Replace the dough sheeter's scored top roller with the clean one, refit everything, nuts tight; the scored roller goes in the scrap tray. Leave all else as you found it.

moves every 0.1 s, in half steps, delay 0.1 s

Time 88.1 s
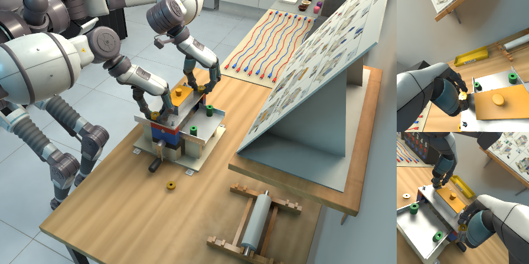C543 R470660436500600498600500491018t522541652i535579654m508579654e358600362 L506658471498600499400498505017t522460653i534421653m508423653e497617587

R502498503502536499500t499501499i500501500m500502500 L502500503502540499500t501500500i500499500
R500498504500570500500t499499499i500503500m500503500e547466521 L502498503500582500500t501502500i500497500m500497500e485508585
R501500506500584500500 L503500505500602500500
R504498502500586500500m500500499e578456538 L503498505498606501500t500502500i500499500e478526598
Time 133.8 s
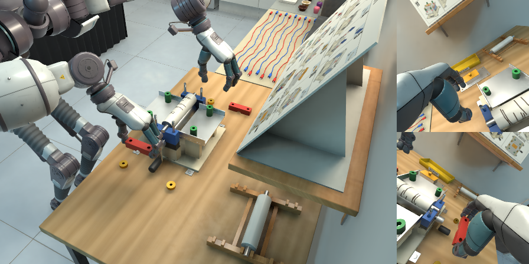C543 R460670411500600500589500454080t521508653i534608655m509608654e342610357 L517653473500600500411500546061t521483653i534401654m509401654e492611603

R467590455e448544493 L411500438500498500500t501488498i499506499m500506499e513482430
R473588465e460540495 L413512437t500498500i500501500m500501500e513488427
R482578478e477532497 L421518444t500493500i500504500m500504500e511490427
R491566489 L433518453t499504501i500498501m500498501
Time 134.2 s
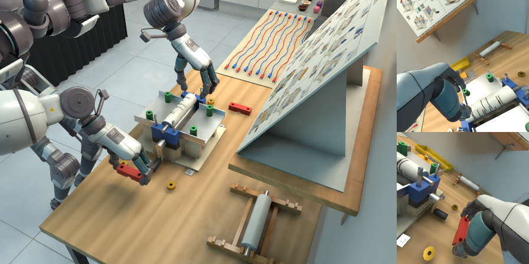C543 R454688402500600500589500454080t521508653i534608655m509608654e331619356 L498653460500600499411500545052t522478653i533405654m509405654e495607589

R498546497 L454512469
R500532500t502527498i499487500m500487499 L470508480
R501518502t501509500i500496500m500496500 L484504488
R500510500t500499500i500501500m499500500 L493502495
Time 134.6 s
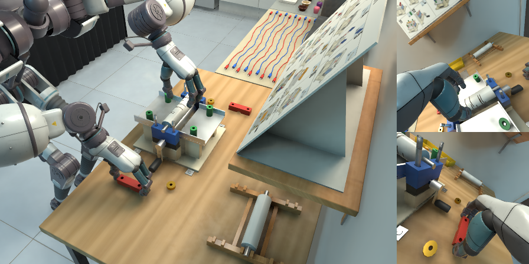C543 R453696401500600500589500454080t521508653i534608655m509609655e329624355 L490656454500600500411500545055t521480653i533404655m509404655e496606579

R500504500m500501500 L496500498
Ri500501500
Rt499500500m500501500
Rt500498500i500503500m500503500
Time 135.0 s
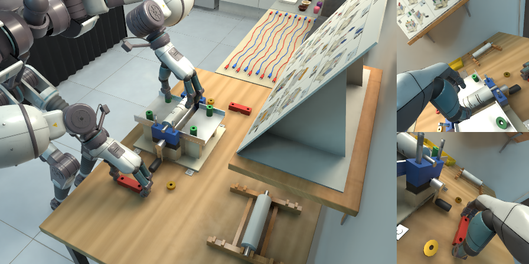C543 R453698401500600500589500454085t521506653i534610655m509611655e330624355 L489656454499600500411500545056t521480654i533404655m509403655e496606578

Rt500493500i500507500m500507500
Rt500492500i500508500m500507500
Ri500504500
Rt500498500
hold
